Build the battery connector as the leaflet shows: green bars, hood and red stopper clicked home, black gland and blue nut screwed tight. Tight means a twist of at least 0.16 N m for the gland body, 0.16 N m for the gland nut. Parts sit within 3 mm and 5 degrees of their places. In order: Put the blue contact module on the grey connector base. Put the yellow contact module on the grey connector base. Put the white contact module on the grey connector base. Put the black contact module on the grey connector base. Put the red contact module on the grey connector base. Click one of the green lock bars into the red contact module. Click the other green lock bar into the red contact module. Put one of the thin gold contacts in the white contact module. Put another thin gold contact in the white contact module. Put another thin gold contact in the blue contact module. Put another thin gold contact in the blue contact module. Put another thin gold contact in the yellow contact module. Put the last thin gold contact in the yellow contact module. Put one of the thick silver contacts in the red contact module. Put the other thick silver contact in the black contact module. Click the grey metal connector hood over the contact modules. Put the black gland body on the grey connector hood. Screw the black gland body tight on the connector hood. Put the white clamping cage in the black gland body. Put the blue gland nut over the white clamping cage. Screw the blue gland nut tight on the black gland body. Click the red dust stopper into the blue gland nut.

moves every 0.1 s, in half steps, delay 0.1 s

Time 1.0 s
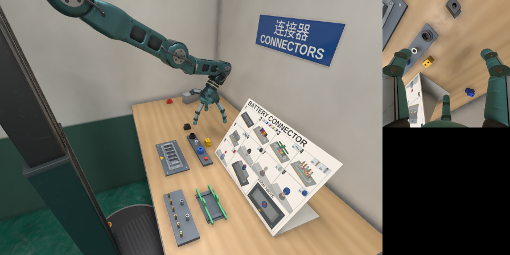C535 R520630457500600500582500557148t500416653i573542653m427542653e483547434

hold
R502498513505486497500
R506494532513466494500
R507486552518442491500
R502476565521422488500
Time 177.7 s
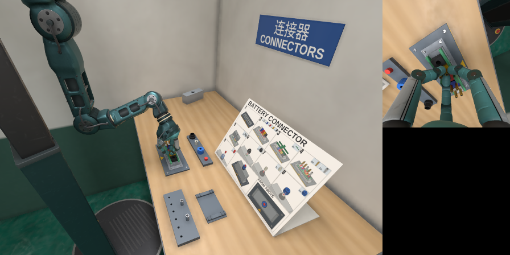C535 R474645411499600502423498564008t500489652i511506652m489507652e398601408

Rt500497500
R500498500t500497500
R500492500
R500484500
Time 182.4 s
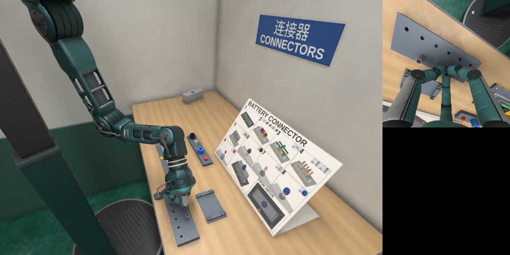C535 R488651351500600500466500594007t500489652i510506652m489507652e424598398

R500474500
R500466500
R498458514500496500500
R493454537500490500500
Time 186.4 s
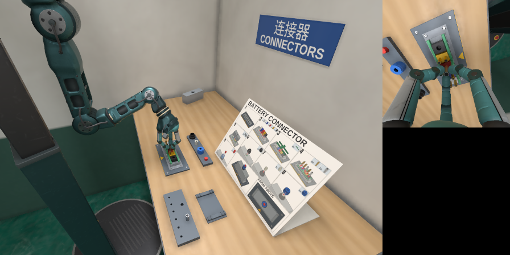C535 R474642417500600502414500550012t500487652i512507652m487508652e397601407

Rt500498500i502501500m499500500
R500496500t500498500
R500490500
R500480500
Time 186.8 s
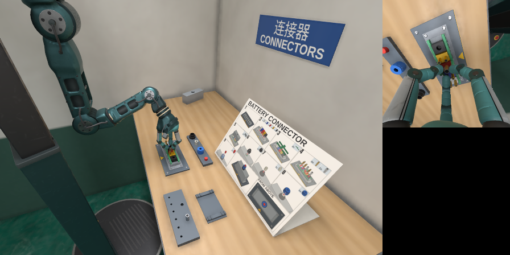C535 R474642417500600502414500550016t500484652i514508652m485508652e397601407

R500472500
R503474483500506500500
R512482455500516500500
R522490421498528501500
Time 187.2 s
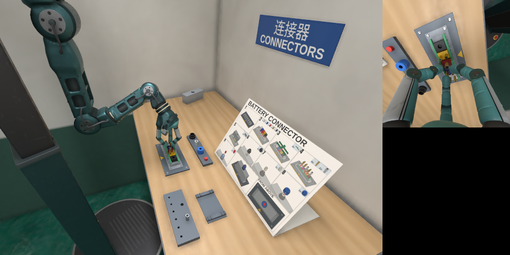C535 R474637416501600502414500552017t500483652i514508652m485508652e398601408

R530496391499536503500
R533500374498542501500
R535504368498544501500
R534506371498546501500
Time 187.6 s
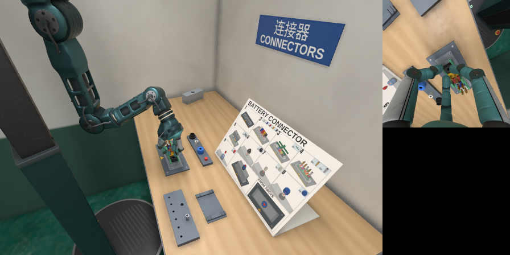C535 R479636396500600502429499571017t500483652i514508652m485508652e405602409

R534508371498546501500
R536510370497544499500
R535514368496544500500
R535518368496544500500
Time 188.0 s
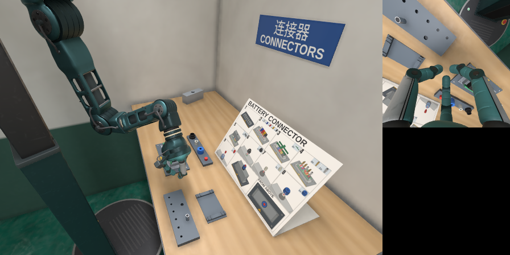C535 R486637369500600502456498590017t500483652i514508652m485508652e419600403

R534522371497544499500
R528522391497538499500
R520522426497526499500
R512518459497514499500
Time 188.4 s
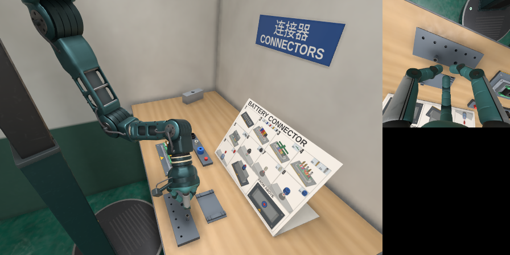C535 R492641343500600501484499599017t500483652i514508652m485508652e433594392

R506514484498506501500
R503508496
hold
hold
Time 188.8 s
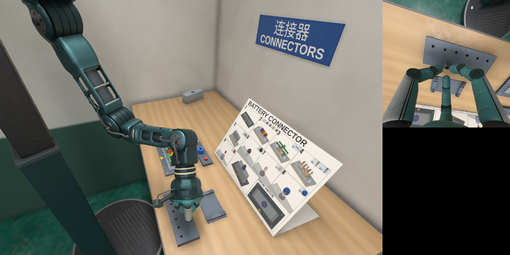C535 R494644337500600500491500600017t500483652i514508652m485508652e436592389

R500500500
hold
hold
R496504502
R496508502
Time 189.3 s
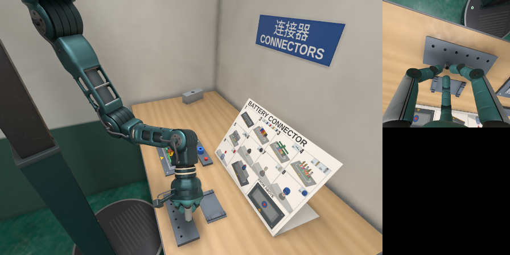C535 R494645337500600500491500600017t500483652i514508652m485508652e436592389

R496510502
R498512501
R500518500
R500522500
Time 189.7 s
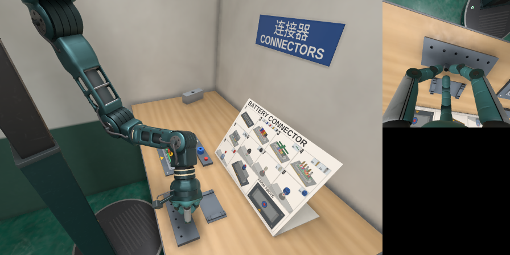C535 R493647337500600500491500600017t500483652i514508652m485508652e435592389

R500518500
R500512500
hold
hold
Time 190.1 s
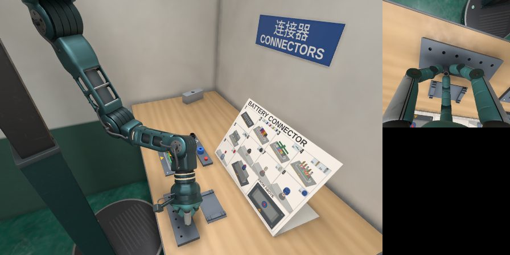C535 R493650337500600500491500600017t500483652i514508652m485508652e435592389

hold
Rt500505500i496498500m504498500
hold
Rt500505500i496497500m504498500
Rt500505500i495497500m504498500
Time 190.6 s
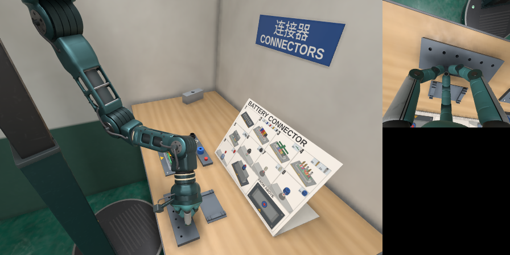C535 R494650337500600500491500600011t500487653i512507653m488507653e435592389

Rt500502499i497498498m503498498
Rt500505497i493496496m507496496
Rt500507495i489494493m511494493
Rt500508495i489494493
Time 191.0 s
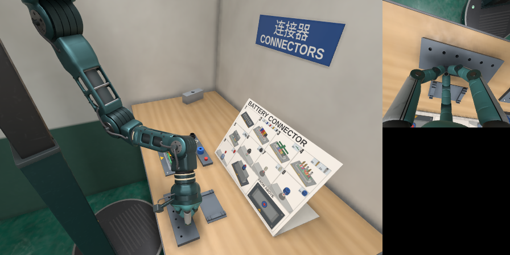C535 R493650337500600500491500600008t500488652i511506653m489506652e435592389

R500496500t500507496
R500486500
R500474500i490494494
R500464500
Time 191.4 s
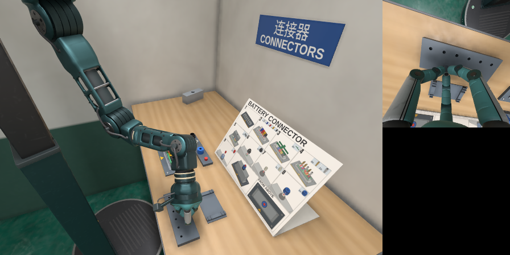C535 R493649337500600500491500600007t500489651i510506652m489506652e435592389

R496458515500498500500
R491454537500494500500
R483458572500488500500
R475464605500482500500
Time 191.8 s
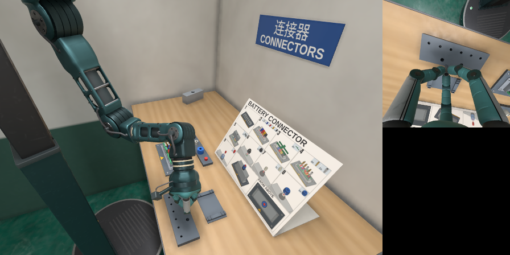C535 R492640342500600500488500599007t500489651i510506652m489506652e434593391

R468474628501478502500
R467480635501476502500
R467486635501474502500
R468492633501474502500
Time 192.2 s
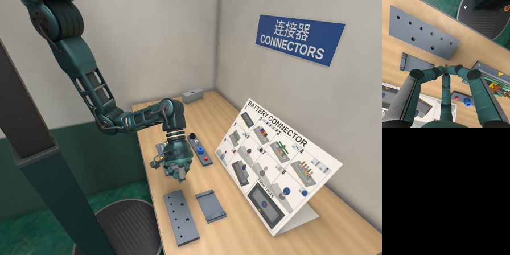C535 R486634369500600499472501596007t500489651i510506652m489506652e423599402

R469496634503474501500
R468500637503476501500
R472502617503480501500
R479506583503486501500
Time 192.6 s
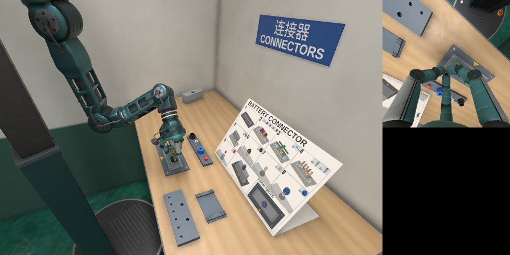C535 R480633397500600499456501590007t500489651i510506652m489506652e412601409

R489508547503490501500
R496506524
R500504509
hold
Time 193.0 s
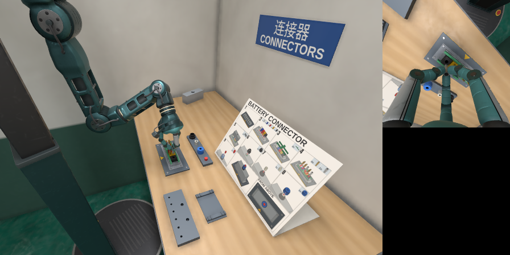C535 R478634406500600500450500587007t500489651i510506652m489506652e409601410

hold
hold
R500500500
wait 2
R499512498504500500500
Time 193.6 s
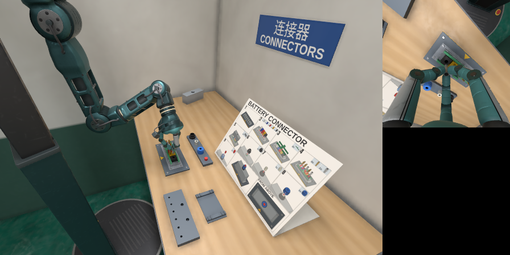C535 R478635406500600500450500587007t500489651i510506652m489506652e409601410

R499524498506500499500
R499530498506500499500
R500528500
R500524500
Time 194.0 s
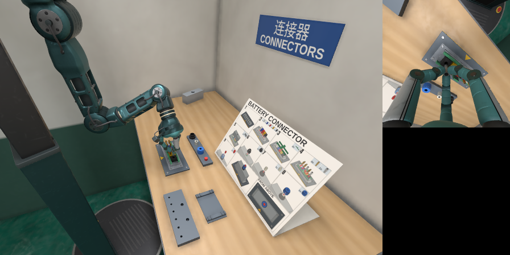C535 R478639406500600504450497587007t500489651i510506652m489506652e407601410

R500520500
R500516500
R500516500
R500512500
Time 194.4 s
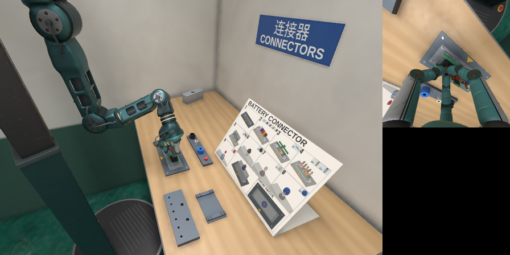C535 R478643406500600504450497587007t500489651i510506652m489506652e406602410

R500508500
hold
hold
hold
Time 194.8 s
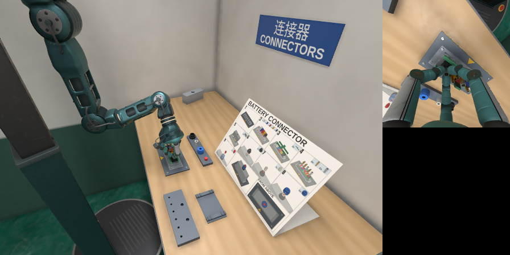C535 R478645406500600504450497587007t500489651i510506652m489506652e405602409

Rt500503498i495497497m505497497
Rt500501500i499500500m501500500
Rt500499500i501500500m499500500
Rt500498500i501501500m499501500
Rt500498500i502501500m498501500
R500502500t500498500
hold
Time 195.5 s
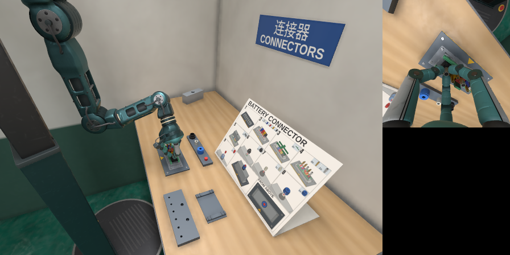C535 R478645406500600504450497587012t500486652i512507652m488507652e405602409

Rt500499500i502501500m499501500
R500494500t500498500
R500482500
R500468500
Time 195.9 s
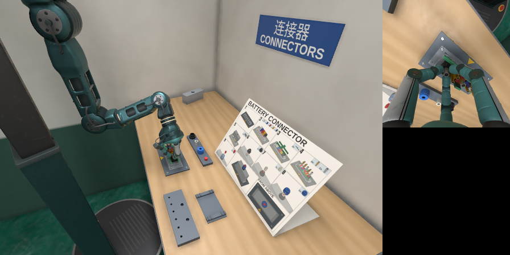C535 R478645406500600504450497587015t500485652i514508652m486508652e405602409

R500456500t500499501
R500462500
R500480500m499500500
hold
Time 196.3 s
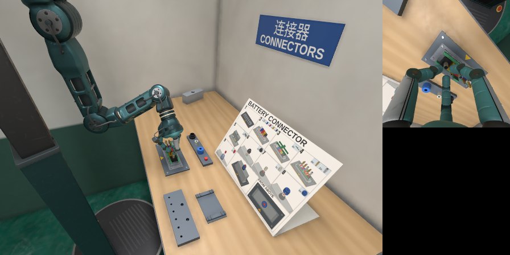C535 R478637406500600504450497587017t500483653i515508652m486508652e407601410

hold
B500500501
B498500508
B494500523
B490500540
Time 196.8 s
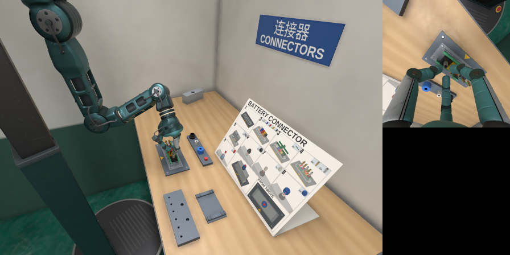C535 R477637406500600504450497586017t500483653i515508652m485508652e407601410

B487499554
R496498502 B485499564
B483499571
B483499573
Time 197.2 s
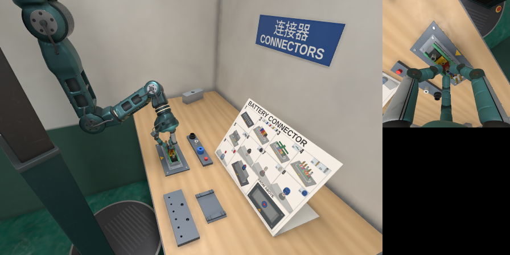C535 R471637415499600504438497578018t500483653i515508652m485508652e402601409

B483499571
B484499564
B487499554
B490499541
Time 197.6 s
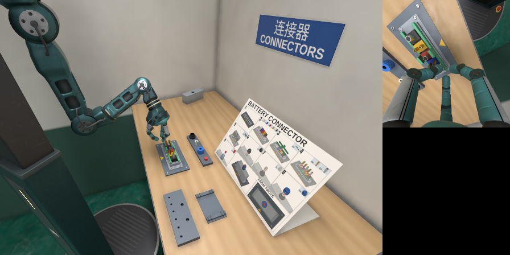C535 R461637427499600504423497564018t500483653i515508652m485508652e394601406

B494500525
R503502501 B499500509
R504502498 B509500502
B521500504
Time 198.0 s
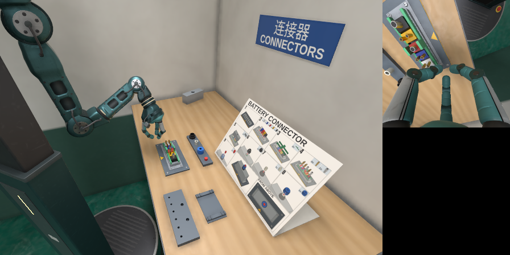C535 R456637430499600504418497557018t500483653i515508652m485508652e391601404

B534500508
R502502508 B546500512
B555501514
B562501516
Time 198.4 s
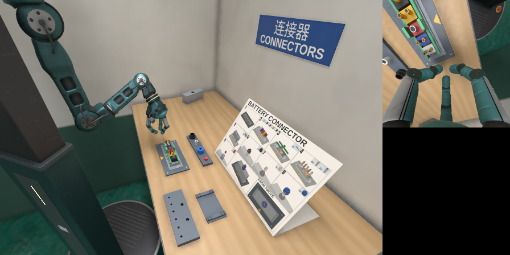C535 R460637443498600504417496556018t500483653i515508652m485508652e395601416

B565501516
B566501515
B563501516
B559501514
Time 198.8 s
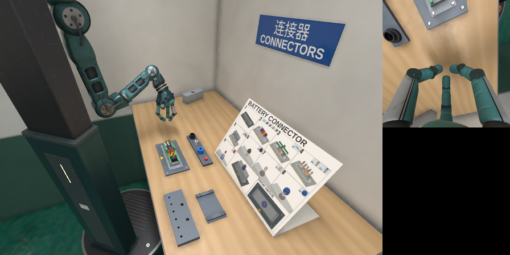C535 R466637472498600503415497552018t500483653i515508652m485508652e403601442

B551501512
B541500509
B529500506
B516500504
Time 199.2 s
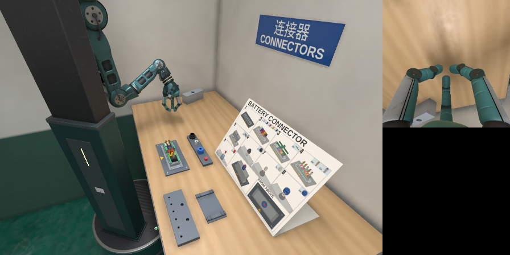C535 R471637496498600503413497549018t500483653i515508652m485508652e408601463

hold
hold
hold
hold
